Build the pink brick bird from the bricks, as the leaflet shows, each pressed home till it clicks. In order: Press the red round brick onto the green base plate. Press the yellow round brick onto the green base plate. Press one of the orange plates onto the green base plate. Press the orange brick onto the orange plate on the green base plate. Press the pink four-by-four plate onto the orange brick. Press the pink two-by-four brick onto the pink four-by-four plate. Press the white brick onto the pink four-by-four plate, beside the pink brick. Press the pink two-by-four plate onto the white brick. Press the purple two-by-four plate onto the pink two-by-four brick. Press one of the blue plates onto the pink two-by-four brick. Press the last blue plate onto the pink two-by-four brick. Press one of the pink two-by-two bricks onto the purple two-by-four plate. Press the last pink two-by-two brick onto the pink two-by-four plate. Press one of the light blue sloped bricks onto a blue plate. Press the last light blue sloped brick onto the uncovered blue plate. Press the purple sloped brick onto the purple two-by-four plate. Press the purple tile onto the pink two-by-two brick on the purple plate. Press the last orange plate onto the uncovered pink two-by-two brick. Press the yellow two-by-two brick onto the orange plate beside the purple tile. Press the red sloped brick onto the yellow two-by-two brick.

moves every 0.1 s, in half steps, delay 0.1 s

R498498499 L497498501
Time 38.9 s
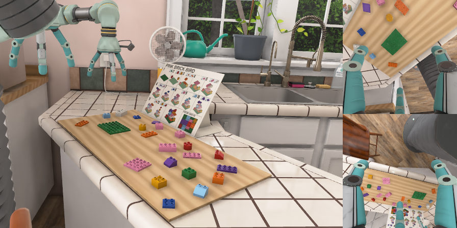C516 R418527436500600500462500592142t500418647i571541647m429541647e436494374 L439550540500600500538500408142t500582647i571459647m429459647e371496561

L495494509500504500500
L491492523500508500500
L484496553500520500500
L476510586500532500500
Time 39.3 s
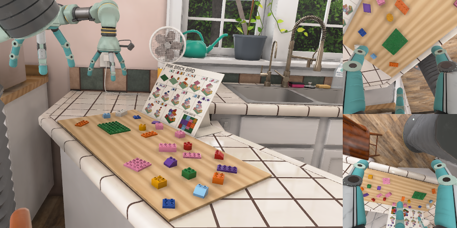C516 R418527436500600500462500592142t500418647i571541647m429541647e436494374 L438549543500600500534500406142t500582647i571459647m429459647e370496562

L469528612500544500500
L465542626500548500500
L467552623500548500500
L471556613501544498500
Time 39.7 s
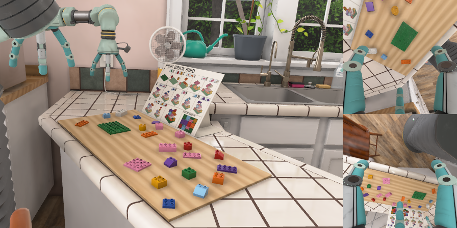C516 R418527436500600500462500592142t500418647i571541647m429541647e436494374 L433555562500600500510500401142t500582647i571459647m429459647e363499569

L478552587501534498500
R497498498 L483544560501524498500
L490528532
hold
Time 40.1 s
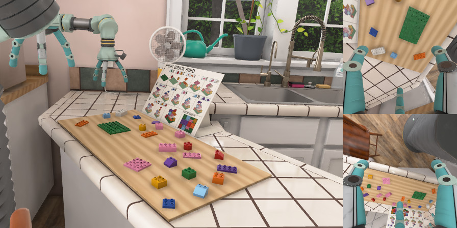C516 R418527436500600500462500593142t500418647i571541647m429541647e436494374 L431563574500600500494500400142t500582647i571459647m429459647e359503573

hold
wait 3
L497496498
L495494497
hold
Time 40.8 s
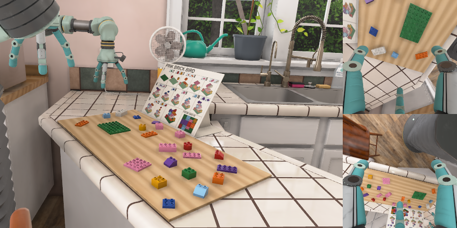C516 R418527436500600500462500592142t500418647i571541647m429541647e436494374 L431564575500600500493500400142t500582647i571459647m429459647e359504573

hold
hold
hold
B503500503
B510498513
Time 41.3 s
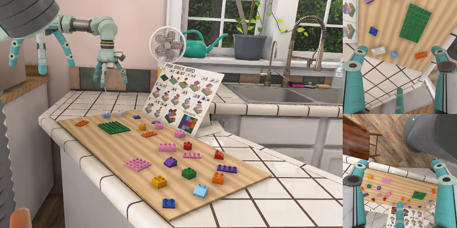C516 R418527436500600500462500592142t500418647i571541647m429541647e436494374 L430563575500600500493500400142t500582647i571459647m429459647e359503573

B521497527
B533495542
B542495553
B547494560
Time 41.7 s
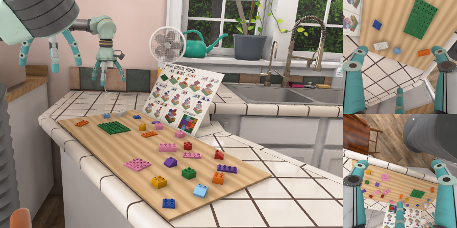C516 R426527446500600500454500589142t500418647i571541647m429541647e454494389 L427563585501600500502500400142t500582647i571459647m429459647e358504579

B549495562
B548495561
B544495555
L490494497 B536495546
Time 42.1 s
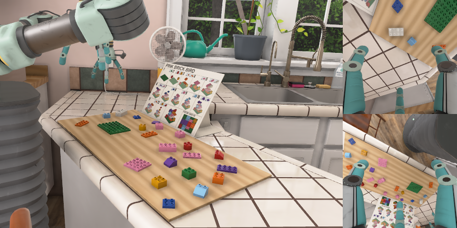C516 R444528471499600500440500580142t500418647i571541647m429541647e479494418 L422564608500600500519500402142t500582647i571459647m429459647e352503589

B526496533
B514498519
hold
hold
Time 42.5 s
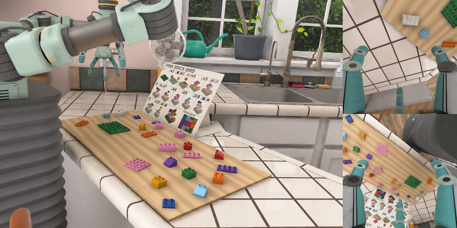C516 R451528483500600500434500575142t500418647i571541647m429541647e488494430 L417564618500600500527500404142t500582647i571459647m429459647e348503593

hold
hold
hold
hold
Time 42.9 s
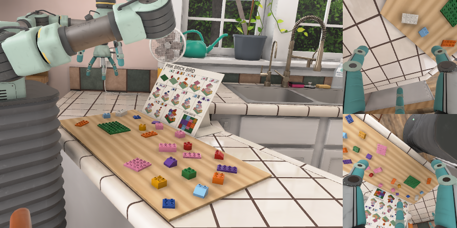C516 R449527482500600500434500575142t500418647i571541647m429541647e488494430 L416563617501600500527500404142t500582647i571459647m429459647e349503592

hold
hold
R498498496t500501500i499500500m501500500 L496496495
R512500500500492500500t500509500i492496500m508496500
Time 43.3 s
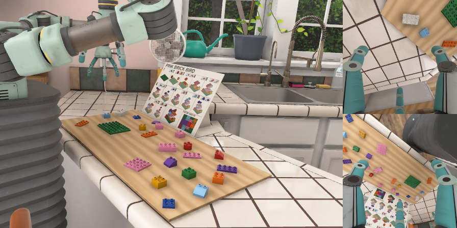C516 R450527483500600500434500575142t500418647i571541647m429541647e488494430 L416563617500600500527500404142t500582647i571459647m429459647e349503592

R531508507500484500500t500512500i490494500m510494500
R559530515500468500500t500511500i491494500m509494500
R582554519500454500500t500508499i491495499m509495499
R599578522500444500500t500506500i491495500m509495500
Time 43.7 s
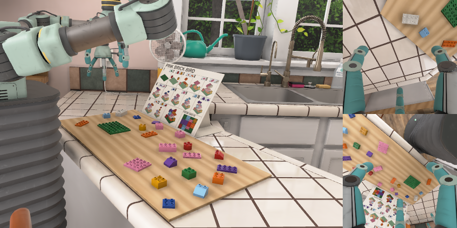C516 R455530484500600500426500567123t500431647i560535647m440535647e488495426 L416564617500600500527500404142t500582647i571459647m429459647e349504592

R605590524501442498500t500505500i491495500m509495500
R607596525501442498500t500506500i490494500m510494500
R604598526501442498500t500507500i490494500m510494500
R604598526501442498500t500508500i490494500m510494500
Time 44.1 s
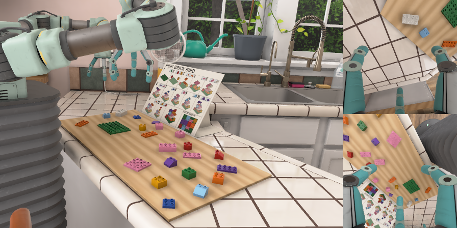C516 R472544489499600499409500540100t500438647i549528647m451528647e490503422 L416563617500600500527500404142t500582647i571459647m429459647e349504592

R604600526501442498500t500508500i490494500m510494500
R604602526503442499500t500508500i490494500m510494500
R601604526503442499500t500508500i490494500m510494500
R601606526503442499500t500508500i489494500m511494500
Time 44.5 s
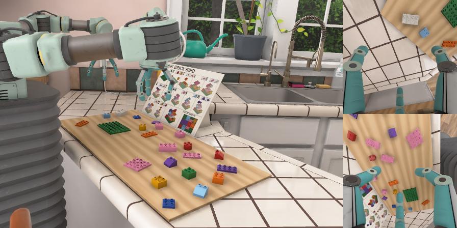C516 R489561493499600500400499509075t500448647i537521647m463521647e492510423 L416563617500600500527500404142t500582647i571459647m429459647e349504592

R599606525501444498500t500511500i495497500m505497500
R599608525501444498500t500512500i495497500m505497500
R595608525502446497500t500512500
R588606525502450497500t500502500i495497499m505497499
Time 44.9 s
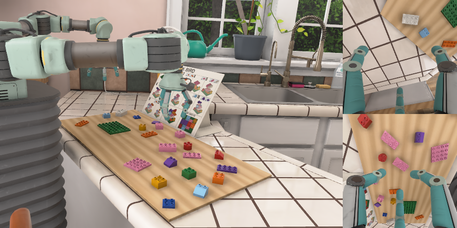C516 R506579497499600499403499477055t500461647i529517647m471517647e492518429 L416563617500600500527500404142t500582647i571459647m429459647e349503592

R576598521502456497500t500508497i486492495m513492495
R556580515501466498500t500503499i497499499m503498499
R536558510501478498500t500509498i493496498m507496498
R516532505t500500501i507504502m493504502
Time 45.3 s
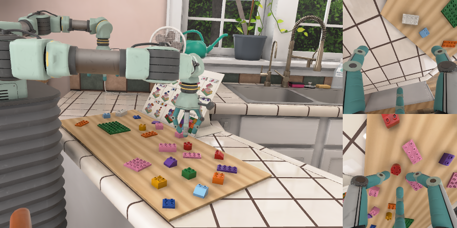C516 R518595500499600499411499455037t500468645i521512645m479512645e492526436 L416563617500600500527500404142t500582647i571459647m429459647e349503592

R505512503501496498500m494504502
R500500500i507504502
Rt500499501
hold
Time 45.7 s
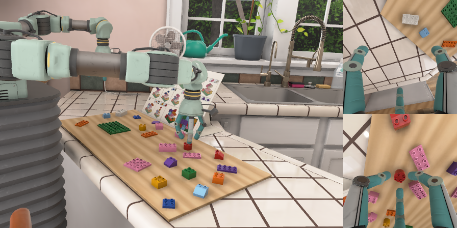C516 R520598501500600500412500452047t500468646i527516646m473516647e491527437 L416563617500600500527500404142t500582647i571459647m429459647e349503592

hold
hold
hold
R495494497
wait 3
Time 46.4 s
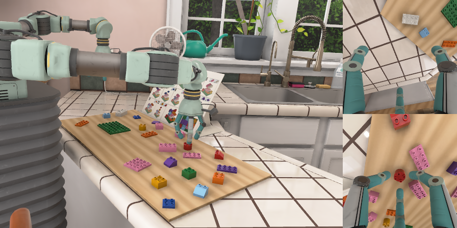C516 R520597501500600500412500452047t500468647i527516647m473516647e491527436 L416563617500600500527500404142t500582647i571459647m429459647e349503592

hold
R497504501
R498512503
R498526503
R499532502
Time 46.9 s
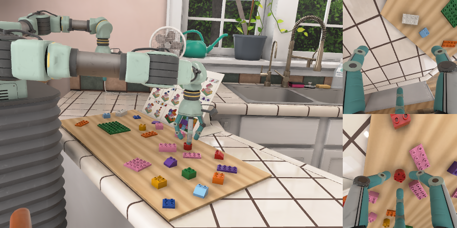C516 R520599501500600500412500452047t500468647i527516647m473516647e491528437 L416563617500600500527500404142t500582647i571459647m429459647e349503592

R497530501
R496522500
R497510498
hold
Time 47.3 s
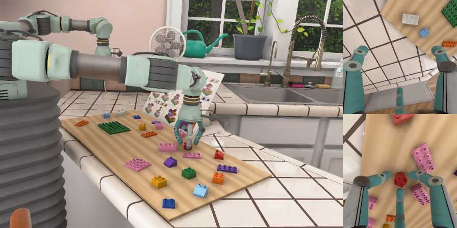C516 R520604502500600500412500452047t500468647i527516647m473516647e491530438 L416563617500600500527500404142t500582647i571459647m429459647e349503592

hold
R498498499
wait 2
Rt500509500i493496500m507496500
Rt500503499i496498499m504498499
Rt500511496i487492495m513492495
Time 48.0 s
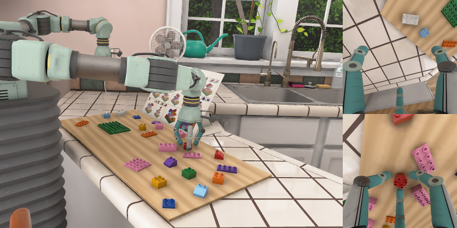C516 R520604502500600500412500452040t500472647i525514647m476514647e491531438 L416563617500600500527500404142t500582647i571459647m429459647e349503592

Rt500505500i496497500m504497500
Rt500502501i498499501m502499501
Rt500501500i497499499m503499499
Rt500510495i485491492m515492492
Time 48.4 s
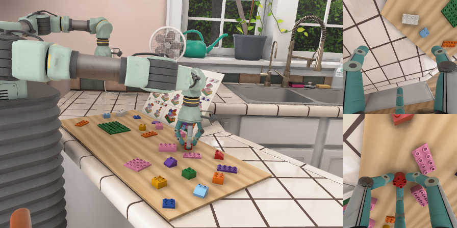C516 R520604502500600500412500452030t500477646i520512646m480511646e491530438 L416563617500600500527500404142t500582647i571459647m429459647e349503592

Rt500518491i476486485m523486485
Ri478488487m521488487
Ri478488487m522488487
Rt500517491
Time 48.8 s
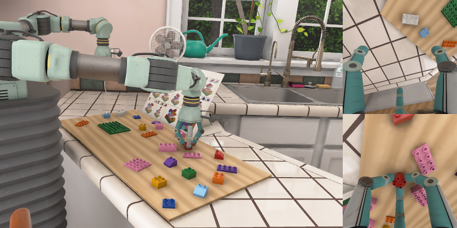C516 R520604502500600500412500452026t500478645i518510645m482510644e491531438 L416563617500600500527500404142t500582647i571459647m429459647e349503592

hold
hold
R497472498i478487486
R493444500i477487486m523487486
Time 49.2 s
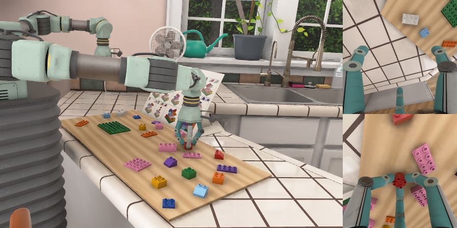C516 R520604502500600500412500452026t500478645i518510645m483510644e491530438 L416563617500600500527500404142t500582647i571459647m429459647e349503592

R479398508
R461368518500498500500t500517491i477486485
R436352532500496500500
R415356544500494500500
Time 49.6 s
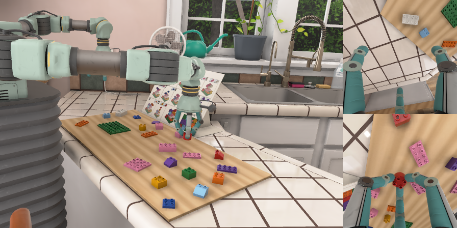C516 R516588503500600500412500452025t500478644i518510645m483510644e491520437 L416563617500600500527500404142t500582647i571459647m429459647e349503592

R395374558500494500500t500518491
R381390566500494500500
R368412572500492500500
R358428575500492500500
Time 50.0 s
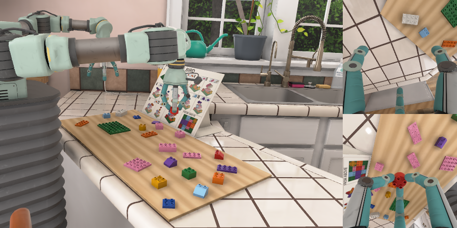C516 R500568513501600500414501449025t500478644i518510645m483510644e489509443 L416563617500600500527500404142t500582647i571459647m429459647e349503592

R352448578500490500500
R348466581500492500500
R345484581500490500500
R345500581501492498500
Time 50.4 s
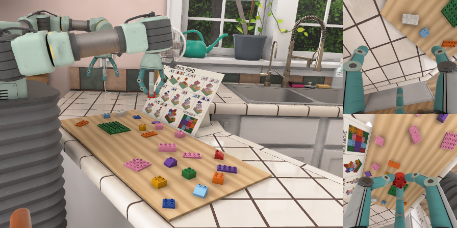C516 R476560526501600500417501445025t500478644i518510645m483510644e484504458 L416563617500600500527500404142t500582647i571459647m429459647e349503592

R348518581501490498500
R351536580501492498500
R357558577500492500500e434552617
R365578572500492500500
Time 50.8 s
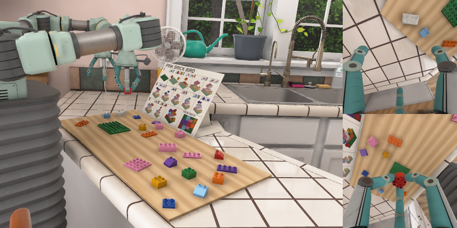C516 R452564540502600500419502441025t500478644i518510645m483510644e475507476 L416564617500600500527500404142t500582647i571459647m429459647e349503592

R380600563
R398620553503494499500
R422634539
R445634525502496501500
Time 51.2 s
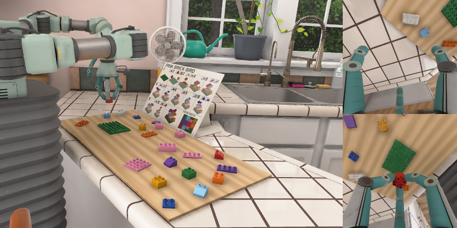C516 R433580550503600500422502438025t500478644i518510645m483510644e465521490 L416564618500600500527500404142t500582647i571459647m429459647e349503592

R469610512
R484580504
R496544500
R497518498
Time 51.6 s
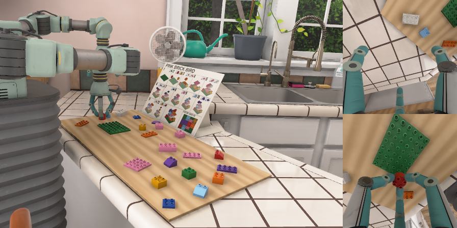C516 R427598553502600500422502437025t500478644i518510645m483510644e461531492 L416564617500600500527500404142t500582647i571459647m429459647e349503592

hold
R499498497501500498500
hold
hold
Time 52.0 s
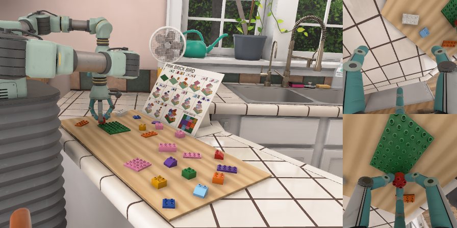C516 R427600553502600500422502437025t500478644i518510645m483510644e461532493 L416563617500600500527500404142t500582647i571459647m429459647e349503592

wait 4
R500496496i476487485m524488486
hold
R503496495
hold
hold
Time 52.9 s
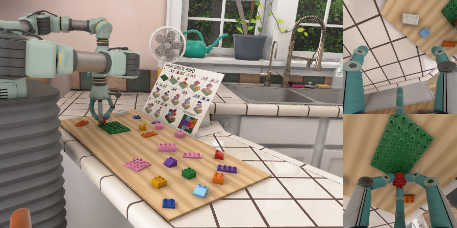C516 R427600553503600501422503437025t500478644i518510645m483510644e461532492 L416564617500600500527500404142t500582647i571459647m429459647e349503592

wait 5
R499502497499500502500
R501506498498502503500
R501508498
R499506497
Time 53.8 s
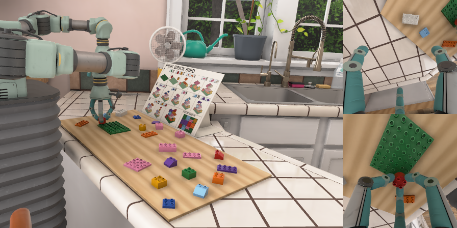C516 R428600553502600500422501437025t500478644i518510645m483510644e461533492 L416564617500600500527500404142t500582647i571459647m429459647e349503592

R499504497
R499504497
hold
hold
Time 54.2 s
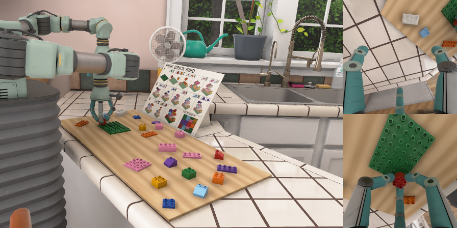C516 R428602553501600499422501438025t500478644i518510645m483510644e461533492 L416564617500600500527500404142t500582647i571459647m429459647e349503592

hold
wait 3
R500504496
R500512496
R500518496
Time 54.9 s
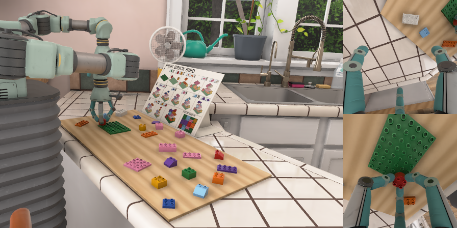C516 R428602553501600500422501438025t500479644i518510644m483510644e461534492 L416563617500600500527500404142t500582647i571459647m429459647e349503592

R500522496
R500522496
R500516496500500500500
Ri477486486m523486486
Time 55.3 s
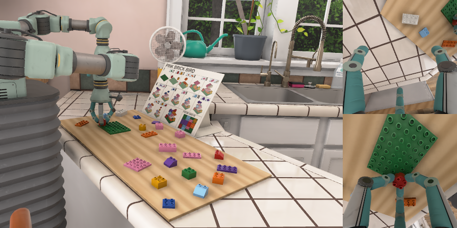C516 R428603553501600500422501438025t500479644i518510644m483510644e461534492 L416563617500600500527500404142t500582647i571459647m429459647e349503592

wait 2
R500506496t500509496i488493494m512493494
R500500496t500501500i499500500m501500500
R500498496t500499500i501501500m499501500
R500498496t500498500i502501500m498501500
R500496496t500496500i502501500m498501500
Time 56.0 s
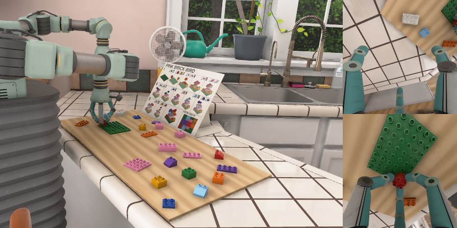C516 R428603553501600500422501437029t500477645i519512645m481511645e461534492 L416564618500600500527500404142t500582647i571459647m429459647e349503592

R499490497i503501500m497502500
R499474497i502501500
R502460497i503502500m497502500
R515450495500508500500t500498501i504502501m496502501
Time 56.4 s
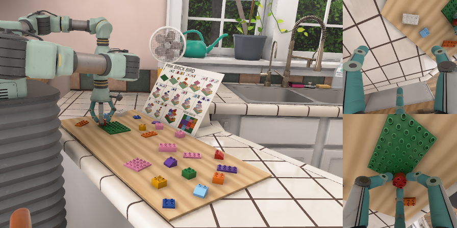C516 R428601553501600500422501438036t500473645i522513645m478513645e461532492 L416563617500600500527500404142t500582647i571459647m429459647e349503592

R535450493500518500500t500496502i504502502m496502502
R567458489502534501500i503502502m496502502
R597468486502548501500t500497501i502501501
R620478484502558501500
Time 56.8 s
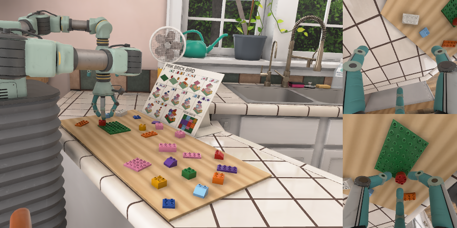C516 R434594553501600500415501447044t500470646i526515646m474515646e466528488 L416563617500600500527500404142t500582647i571459647m429459647e349503592

R630488483500562500500i501501500
R631496481500564500500
R628502482500564500500
R618510483502560501500
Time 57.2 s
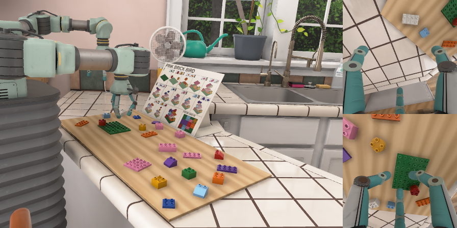C516 R455592550501600500402501478046t500469647i527516647m473516647e472528481 L416564617500600500527500404142t500582647i571459647m429459647e349503592

R605518484502552501500
R580522488502538501500
R552522492500526500500
R525516494
